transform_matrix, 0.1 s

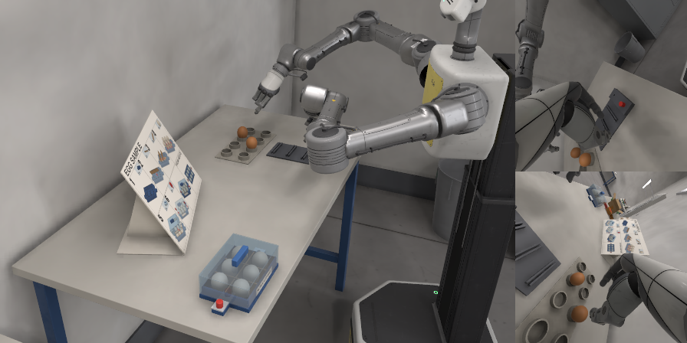R 678 -314 153, 43 -10 -90, 29 96 3, 30, tips 13 19 134, 16 83 135, 7 47 80, -11 43 71. L 486 -92 147, 32 -19 -93, 46 89 -3, 14, tips 15 -30 134, 17 -72 135, 7 -47 80, -11 -43 71. Base. Camera 507 1606 936, 8 -87 -48, -100 -10 1
right matrix: -0.852 0.294 0.434 0.678 0.278 0.955 -0.101 -0.314 -0.444 0.034 -0.895 0.153; gripper: 0.030; thumb: 0.013 0.019 0.134; index: 0.016 0.083 0.135; middle: 0.007 0.047 0.080; ring: -0.011 0.043 0.071
left matrix: -0.830 0.458 0.318 0.486 0.417 0.889 -0.192 -0.092 -0.370 -0.027 -0.928 0.147; gripper: 0.014; thumb: 0.015 -0.030 0.134; index: 0.017 -0.072 0.135; middle: 0.007 -0.047 0.080; ring: -0.011 -0.043 0.071
base: 0.000 0.000 0.000

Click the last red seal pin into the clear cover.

right matrix: -0.852 0.293 0.434 0.678 0.277 0.955 -0.102 -0.313 -0.445 0.034 -0.895 0.153; thumb: 0.014 0.019 0.134; index: 0.016 0.082 0.135
left matrix: -0.764 0.564 0.314 0.463 0.508 0.826 -0.246 -0.140 -0.398 -0.028 -0.917 0.132; thumb: 0.015 -0.029 0.134; index: 0.016 -0.072 0.135
